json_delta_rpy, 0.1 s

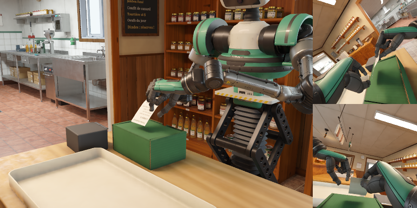R 523 -32 183, 84 36 -41, 51 -26 82, 0, tips 16 43 123, 18 52 125, 7 45 63, -10 42 56, -22 41 51. L 576 45 170, 17 -42 -89, -34 82 -46, 6, tips 15 -31 125, 15 -62 125, 6 -43 75, -9 -40 66, -21 -39 60. Base. Camera 1178 752 403, -63 -74 -22, -76 65 0

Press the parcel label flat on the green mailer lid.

{"right": {"position": {"x": -1.9, "y": 3.3, "z": -13.0}, "rotation": {"roll": -0.2, "pitch": -0.8, "yaw": 0.1}}, "left": {"position": {"x": 5.8, "y": -14.5, "z": -6.8}}}
